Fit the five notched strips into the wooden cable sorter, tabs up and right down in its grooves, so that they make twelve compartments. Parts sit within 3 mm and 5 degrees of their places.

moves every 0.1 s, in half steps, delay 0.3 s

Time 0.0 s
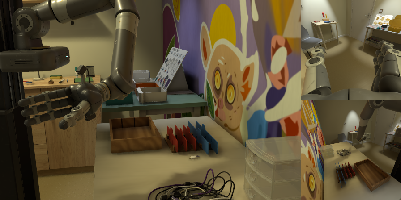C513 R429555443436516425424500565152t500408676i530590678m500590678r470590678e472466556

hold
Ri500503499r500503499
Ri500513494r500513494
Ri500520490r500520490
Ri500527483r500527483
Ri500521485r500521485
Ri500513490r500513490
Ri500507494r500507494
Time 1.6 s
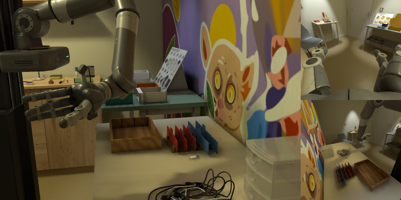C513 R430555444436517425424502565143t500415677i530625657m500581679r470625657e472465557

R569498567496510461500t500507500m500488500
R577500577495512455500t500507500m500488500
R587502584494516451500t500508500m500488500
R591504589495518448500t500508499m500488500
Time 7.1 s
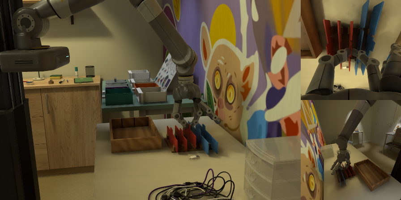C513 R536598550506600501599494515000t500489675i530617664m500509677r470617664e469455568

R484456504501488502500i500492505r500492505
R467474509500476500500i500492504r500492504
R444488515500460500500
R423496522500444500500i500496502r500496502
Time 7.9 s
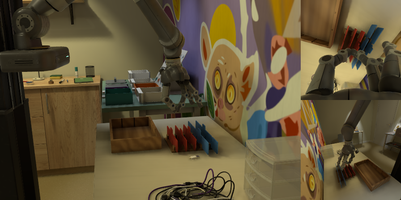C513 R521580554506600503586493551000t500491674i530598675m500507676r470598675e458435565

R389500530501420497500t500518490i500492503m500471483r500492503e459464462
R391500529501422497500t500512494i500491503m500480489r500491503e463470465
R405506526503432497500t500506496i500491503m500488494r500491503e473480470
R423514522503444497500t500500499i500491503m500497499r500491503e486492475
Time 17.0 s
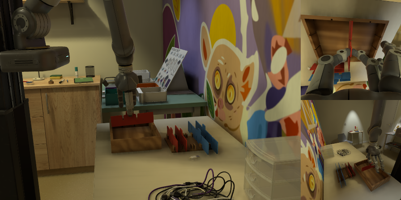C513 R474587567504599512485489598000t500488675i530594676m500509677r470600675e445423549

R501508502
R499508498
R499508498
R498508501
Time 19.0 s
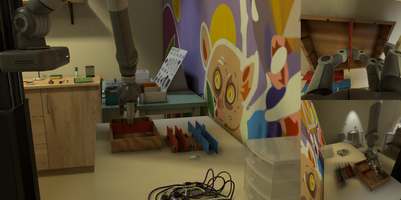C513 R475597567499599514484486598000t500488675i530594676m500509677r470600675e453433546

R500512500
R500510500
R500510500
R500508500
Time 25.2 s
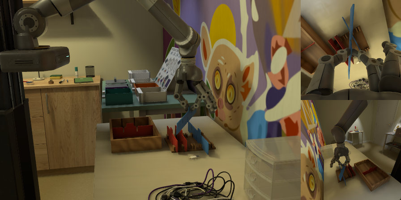C513 R536580556504600501587497451000t500489675i530597675m500509677r470599675e464448582

R405500505499600509500
R405500503499600509500
R405500505497600510500
R405502503495600510500e474502560
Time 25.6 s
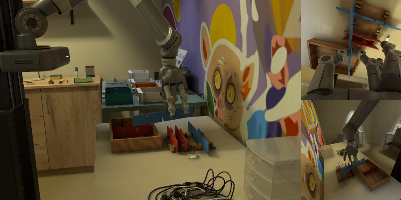C513 R514580557499600502527502404000t500489675i530595676m500509677r470599675e458441593

R405502503495600510500e476506559
R407500504495600510500e476508554
R409502503493598509500
R420508503493584509500
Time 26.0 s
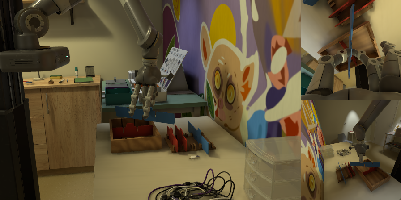C513 R493580558495600502451500413000t500489675i530595676m500509677r470599675e451439604

R434512502495568508500
R455522500496548506500
R472530500497528503500
R487524501499512503500
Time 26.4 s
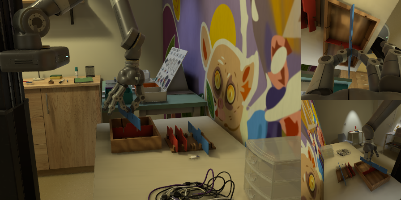C513 R474581559491600503406493466000t500489675i530595676m500509677r470599675e446441615

R496516500
R502508499
hold
hold
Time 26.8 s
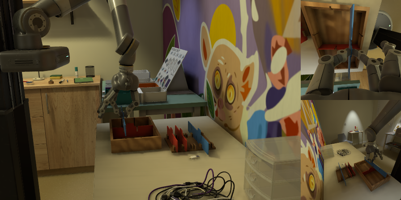C513 R468586559489599504402490485000t500489675i530595676m500509677r470599675e447446619

hold
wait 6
R499500498499500503500
R499504498
R500508500
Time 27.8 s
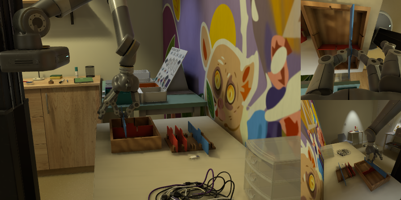C513 R469587559489599503402490484000t500489675i530595676m500509677r470599675e448447618

R500510500
R500510500
R500510500
R501508497
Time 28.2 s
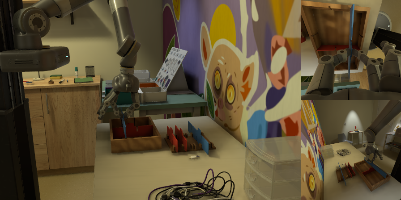C513 R468588559488599503402489484000t500489675i530595676m500509677r470599675e449448619

R500508496
R499508498497500499500
R499508503
R499510503496500500500
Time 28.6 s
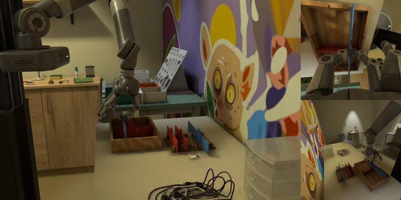C513 R469590559488599503402489484000t500489675i530595676m500509677r470599675e450450619

R500510500
R500510500
R500512500
R500512500
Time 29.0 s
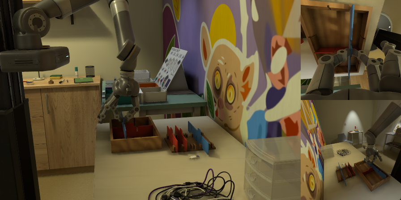C513 R469592559488599501402489485000t500489675i530595676m500509677r470599675e450452620

R500510500
R500510500
R500510500
R500510500
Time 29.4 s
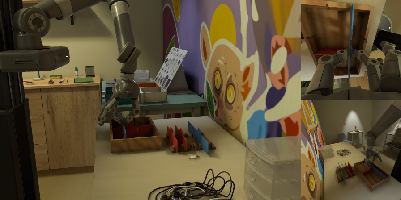C513 R469595559488599500402488485000t500489675i530595676m500509677r470599675e451454621

R500510500
R500510500
R500510500
R500512500
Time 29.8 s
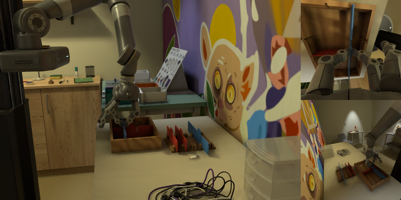C513 R469597559488599500402489485000t500489675i530595676m500509677r470599675e452456620

R500512500
R500510500
R500506500
hold
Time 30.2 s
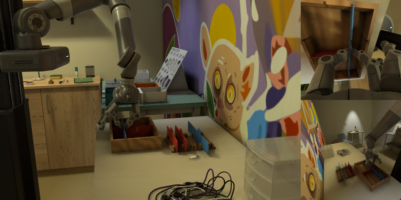C513 R469600559488599500402489485000t500489675i530595676m500509677r470599675e453458620

R500504500
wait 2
R500502500t500512495m500479490
R500500500t500501500m500499500
Rt500499500m500501500
R500498500t500497500m500502500
R500488500t500496499m500502499
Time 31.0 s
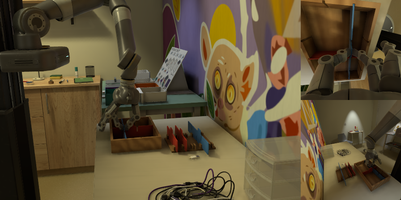C513 R469601559488599500402489485000t500489675i530595676m500510677r470599675e453459620

R500476500t500496499m500503499
R499460498500498500500
R504450499500496500500t500498501i500512494r500510494
R516458496502482499500t500498501i500520489m500502501r500515491
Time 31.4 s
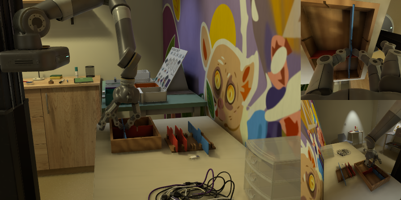C513 R469599559488599500402489485004t500486675i530595676m500513677r470599675e453458620

R528474495504466499500t500498501i500520488r500515490e497478486
R549488489507446497500t500498501i500516489r500511491e511486472
R565496485507426497500i500511491
R577500483509412495500i500507494r500507495
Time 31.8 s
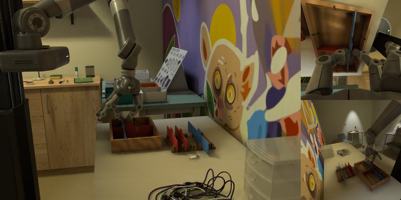C513 R470591559489599500403489478009t500483675i530606671m500515677r470608670e449450620

R583500483509404495500
R584500480508402493500t500499500i500502498
R585498482506402493500r500505496
R585498482506402493500i500501499r500505496
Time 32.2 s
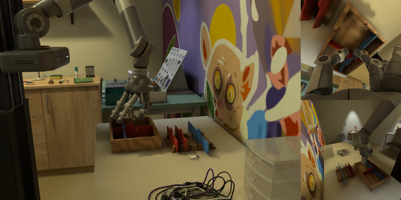C513 R484589556492600500428494431012t500482676i530622659m500516678r470614666e453447611

R585500482505400492500r500505496
R584500480503400492500r500505496
R583498483502402493500e522512446
R585500482501402491500e522516446
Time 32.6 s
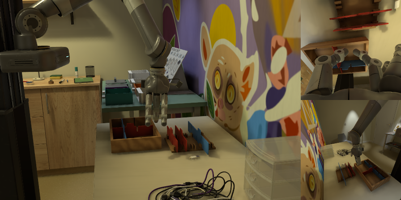C513 R505589551496600501507501400012t500481676i530624657m500516678r470621661e459446597

R585502482501402491500r500502498
R583504481499404492500
R581508481497406493500
R571510485498416494500
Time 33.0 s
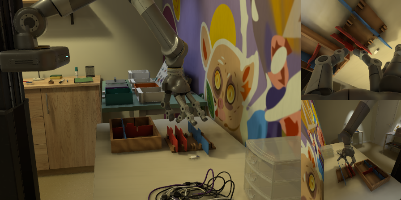C513 R525589547501600501575500434012t500481676i530625657m500516678r470623659e464449584

R558512488498432494500
R539510491498454494500
R524506495499472496500
R511502500
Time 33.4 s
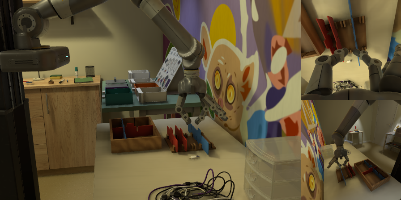C513 R542591543504600501600496496012t500481676i530625657m500516678r470623659e469456571

R503500501499498498500
hold
hold
hold
